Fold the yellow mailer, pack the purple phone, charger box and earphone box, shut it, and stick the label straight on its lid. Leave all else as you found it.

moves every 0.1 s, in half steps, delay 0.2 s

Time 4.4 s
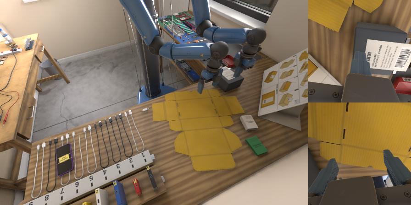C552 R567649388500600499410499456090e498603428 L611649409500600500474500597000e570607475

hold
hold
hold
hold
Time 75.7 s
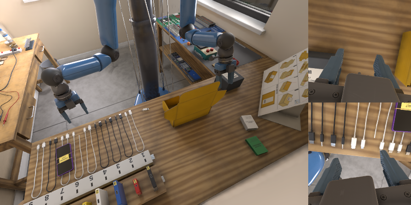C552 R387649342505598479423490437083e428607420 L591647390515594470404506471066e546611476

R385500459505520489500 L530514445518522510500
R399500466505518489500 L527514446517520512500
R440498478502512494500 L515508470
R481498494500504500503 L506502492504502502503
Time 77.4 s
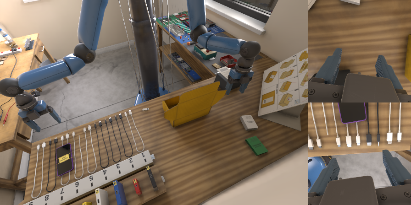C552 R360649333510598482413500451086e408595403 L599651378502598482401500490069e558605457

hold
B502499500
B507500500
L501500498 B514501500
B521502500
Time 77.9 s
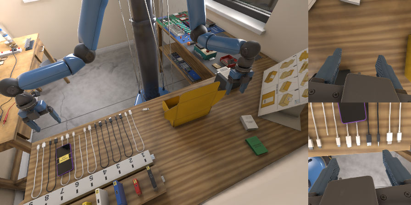C552 R360649333510598481413500451086e408595402 L599650378502598482401500490069e558605456

B527502500
B531502500
B533502500
B532503500
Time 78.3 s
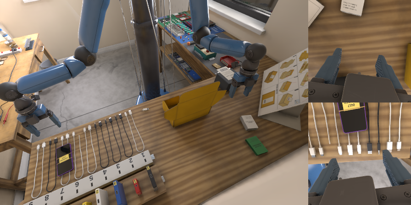C552 R365649324510598481413500451086e413595392 L604650369502598482401500490069e564605446

B530503500
B526502500
B522501500
B516501500
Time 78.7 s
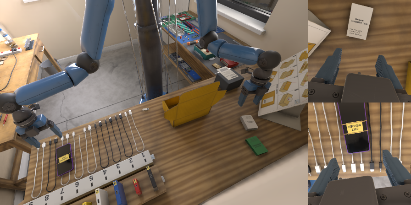C552 R372649311510598482413500451086e420595380 L610651356502598482401500490069e570605434

B509501500
hold
hold
hold
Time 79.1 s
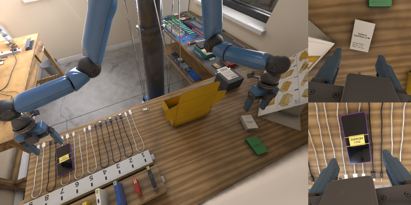C552 R374649305510598482413500451086e422595376 L613651350502598483401500490069e572605429

hold
hold
hold
R507522490500502500500
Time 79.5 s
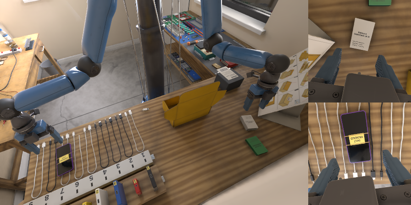C552 R374649306510598481413500451086e422595376 L613650352502598482401500490069e572605430

R513544484
R516560478500502500500
R517568477500504500500
R514564478500504500500
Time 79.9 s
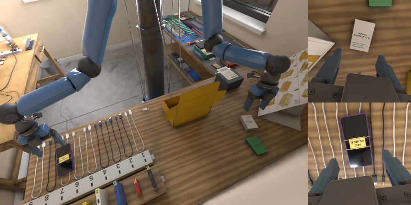C552 R376656303510598482412500452086e422594374 L613651351502598482401500490069e572605430

R512556481
R507542488499502502500
R504528495
R500512500
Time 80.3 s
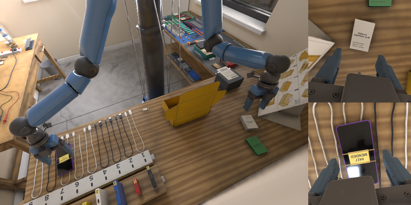C552 R379669299510598482411500454086e421591370 L613651351502598482401500490069e572605430

R500502500500500500500
R500498500
R500498500500500500496
hold
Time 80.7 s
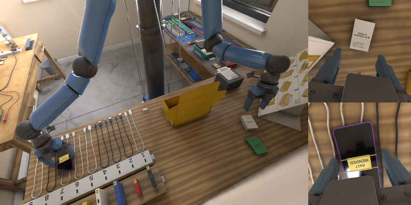C552 R379672299509598482411500454086e421590369 L613651351502598482401500490069e572605430

R500500500500500500496
hold
R500498500500500500496
hold
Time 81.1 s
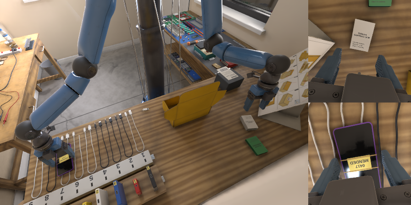C552 R379672298509598482411500454082e421590369 L613651351502598482401500490069e572605430

R500500500500500500496
hold
R500498500500500500496
hold
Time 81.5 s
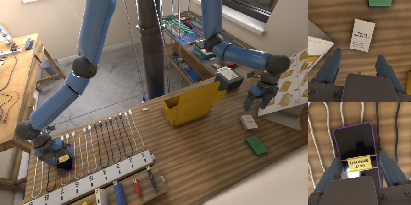C552 R379672298509598482411500454074e421590369 L613651351502598482401500490069e572605430

R499500502500500500496
hold
R500500500500500500496
R500500500
R500500500500500500505
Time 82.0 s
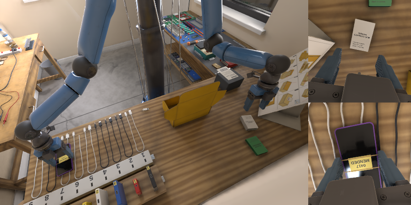C552 R379672298509598482411500454069e421590369 L613651351502598482401500490069e572605430

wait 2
R500486500
R500464500
R500426500
R505400504
R526420520494498504500
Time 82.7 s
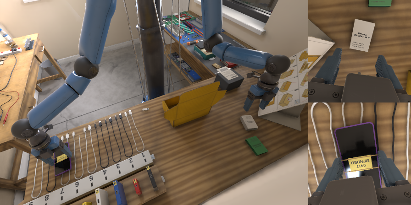C552 R379664298509598482411500455069e423592371 L613651351502598482401500490069e572605430

R552458535488494508500
R584482553487492510500
R605488565488492508500
R611492567489492506500
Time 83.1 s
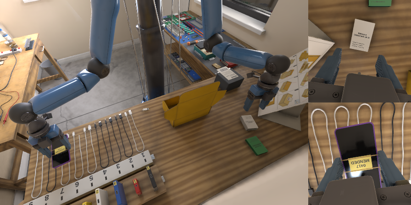C552 R390652306505597475413492452069e435603384 L613651351502598482401500490069e572605430

R607492565492490503500
R604492562498486499500
R605494560503484499500
R606494558503482499500
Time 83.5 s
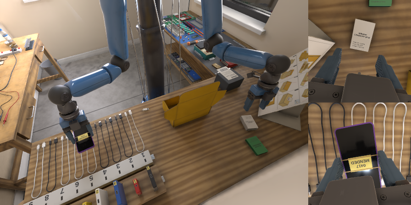C552 R414650320504595470417486446069e451610405 L613651351502598482401500490069e572605430

R606494557505480498500
R607494555506476496500
R609494555506474496500
R608494553508470497500
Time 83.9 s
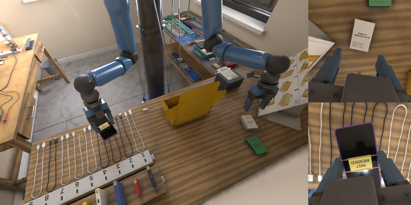C552 R437648332509596474426489433069e459611420 L613651351502598482401500490069e572605430

R608494553508466497500
R609496549508462497500
R612498548506458496500
R612498548505454498500
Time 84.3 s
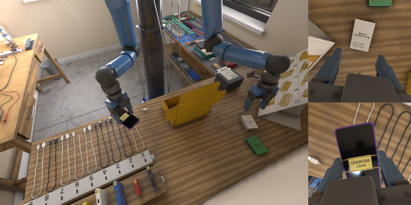C552 R461647344515597482445493417069e458609431 L613651351502598482401500490069e572605430

R613496546505452498500
R613496546503452497500
R612498544503452499500
R612498544503450499500
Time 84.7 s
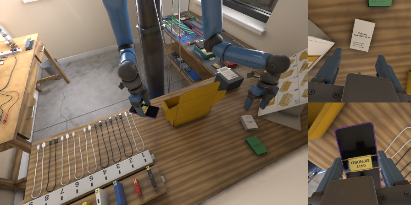C552 R486646354521598492477496403069e451609433 L613651351502598482401500490069e572605430

R614498543503452499500
R617498542503456499500
R621498543503458499500
R617498542504460502500
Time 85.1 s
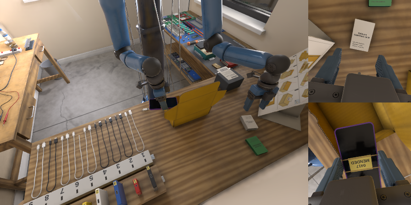C552 R511646364521598501513498401069e450610423 L613651351502598482401500490069e572605430

R606498537504464502500
R569498523502478501500
R527498507
R504498500501498498500
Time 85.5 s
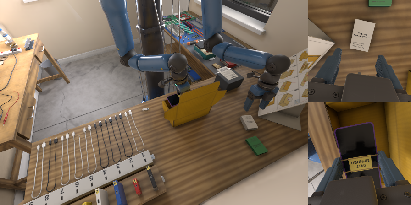C552 R532646371519598507537500407069e459611413 L613651351502598482401500490069e572605430

hold
hold
hold
hold
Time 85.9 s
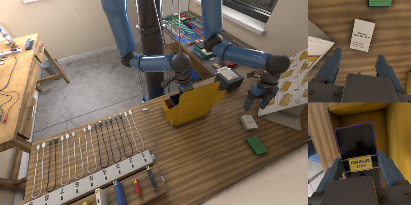C552 R532646371519598508538500407069e459611413 L613650351502598482401500490069e572605430

hold
R501498503
R501498503
hold
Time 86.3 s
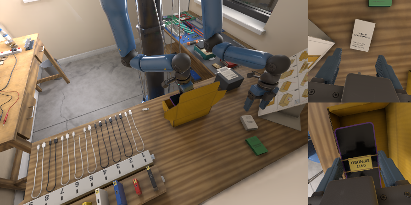C552 R532646371519598508538500407069e460611412 L613651351502598482401500490069e572605430

hold
R506520492
R512540483500502500500
R511554485
R507560488
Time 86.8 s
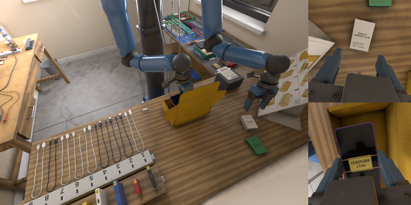C552 R533649370519598508537500407069e460611412 L613651351502598482401500490069e572605430

R502566494
R501568498
R500554500
R499536502
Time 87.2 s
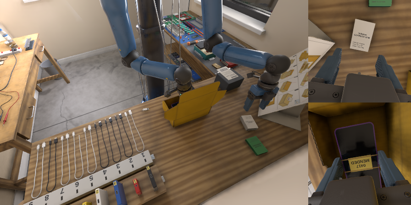C552 R535664368519598508537500407069e460611412 L613651351502598482401500490069e572605430

R497524501
R498516499500500500511
R500508500
hold
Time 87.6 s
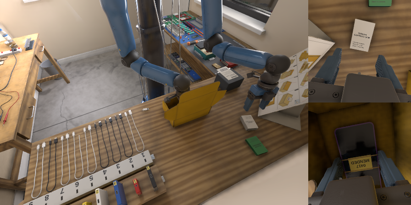C552 R535671368520598508537500407069e460611412 L613651351502598482401500490069e572605430

hold
hold
hold
hold
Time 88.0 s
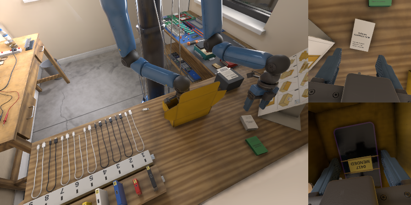C552 R535672368519598508537500407080e460611412 L613651351502598482401500490069e572605430

hold
hold
R497498501
hold
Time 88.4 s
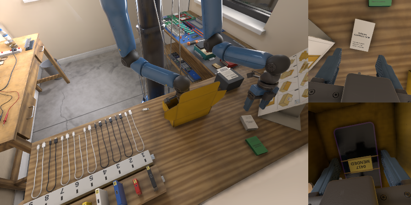C552 R535672368519598508537500407080e460611412 L613650351502598482401500490069e572605430

hold
hold
R500478500 L500524485500502500500
R499450502 L503550468500504500500
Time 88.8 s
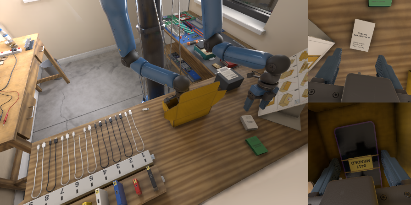C552 R535672368519598508537500407080e460611412 L613651351502598482401500490069e572605430

R498410506 L505564463500506500500
R492384508502504501500 L503566467
R474410500501514503500 L501556478500502500500
R449454487499528502497 L499544493
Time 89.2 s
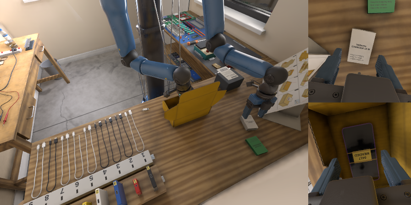C552 R534654369520598508536500407080e460611412 L614664344501598483400500493069e574603424

R413482469501546503500 L499532497
R381494453501560503500 L500522500500500500497
R374498448501568503500 L500510500
R378500450500572504500 L500504500
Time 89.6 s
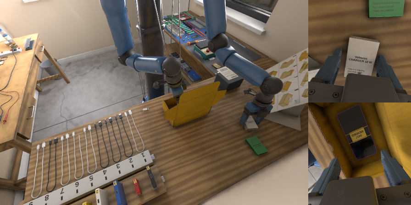C552 R516647363520598502504501400080e453611419 L614672343501599483400499494069e575602422

R384500450500574504497 L500500500500500500497
R390500453500578504500
R400500455500578504497 L500500500500500500497
R414498452498576504500
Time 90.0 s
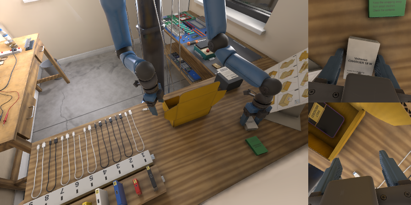C552 R490647352517598493449502414074e451610428 L614672343500599483400499494062e575602422

R449494432497568503497 L500500500501500498497
R489494410496556500500
R519492391494540499497 L500500500500500500497
R535492389496526500500
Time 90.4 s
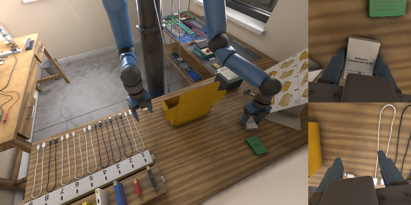C552 R478646337510598484413501450068e455611421 L614672343501599483400500494056e575602422

R526494430497512501497 L500500500500500500497
hold
R499498502498500499497 L499500502500500500497
hold
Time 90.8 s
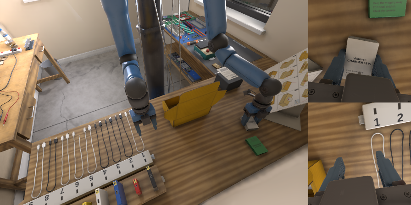C552 R483645322507598482408500461062e459611407 L614672342501599483400500494052e575602422

R499498502500500500497
hold
R501500498500500500497
hold
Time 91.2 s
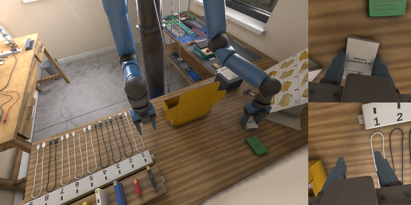C552 R483645322508598481408500461056e459611407 L614672343501599483400500494051e575602422

R500502500500500500497
hold
L500500500500500500497
hold
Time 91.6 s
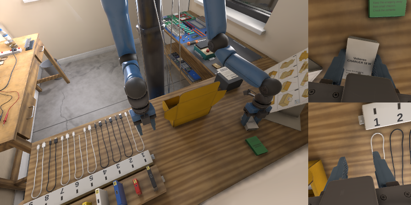C552 R483645322508598481408500461050e459611407 L614672343501599483400500494051e575602422

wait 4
L500484500
L499464502
L495430511
L490404524
L481420550496492498500
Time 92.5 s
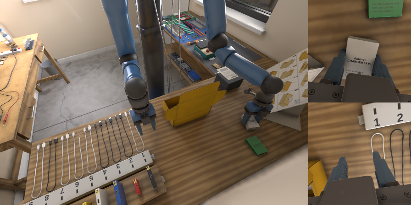C552 R483645322508598481408500461050e459611407 L614667343501599483400500494051e574603424

L469454576493484497500
L459476600493480497500
L454484613494476498500
L452486617496472498500
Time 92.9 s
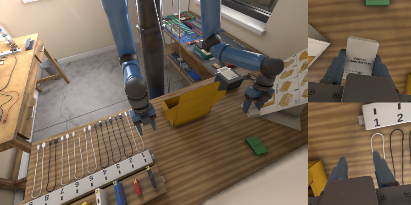C552 R483645322508598481408500461050e459611407 L608652356505598480401502486051e566609440

L452486612499468502500
L451486609502462505500
L445486598505460504500
L425488553505468504500
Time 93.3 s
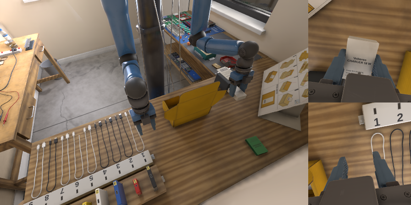C552 R483645322508598481408500461050e459611407 L598649381509597479407501464051e552611463

L405492503505480504500
L396496473505496504500
L388498461503512503500
L384500457503518503500
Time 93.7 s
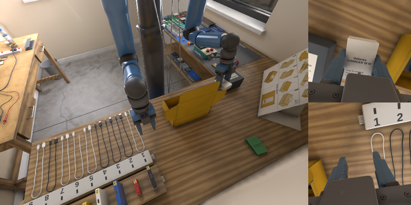C552 R483645322508598481408500461050e459611407 L580646389511598484416500446051e552610472

L384500455502520501500
L386500456500520500500
L393500461501518503500
L434498476501510503500
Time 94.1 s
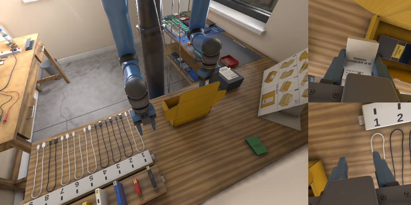C552 R483645322508598481408500461050e459611407 L555646380508598484409501458051e557611464

L478498491
L496500498
hold
hold
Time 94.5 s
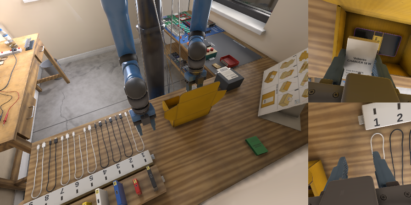C552 R483645322508598481408500461050e459611407 L544646375507599484407501463051e556611459

hold
L500500500
hold
hold
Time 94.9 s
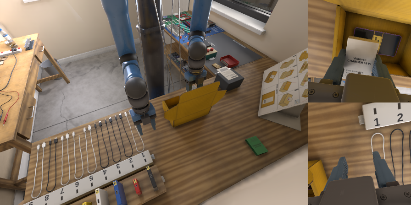C552 R483645322508598481408500461050e459611407 L544646376506599484407500463051e556611460

L504522485
L509546469
L507564473500498500500
L504572485
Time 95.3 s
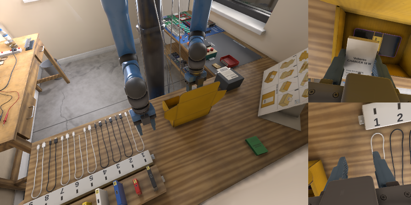C552 R483645322508598481408500461050e459611407 L545650373506599484407500463051e556611458

L501568492
L500558500
L499540502
L499522502498500499512
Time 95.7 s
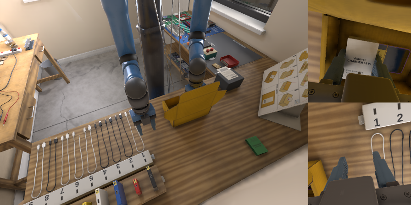C552 R483645322508598481408500461050e459611407 L545665370507599485407500462051e556611458

L500510500
hold
hold
hold
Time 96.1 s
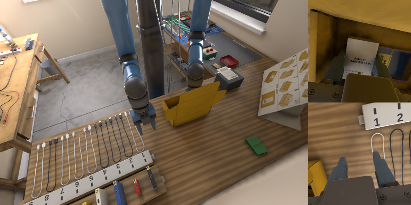C552 R483645322508598481408500461050e459611407 L545669370507598484407500462058e556611458

hold
L500478500
L499452502
L497414507
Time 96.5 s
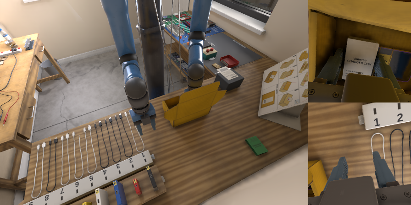C552 R483645322508598481408500461050e459611407 L545668370507598484407500462063e556611458

L501390513
L530418522499492502500
L566466533497482501500
L598490544498476499500
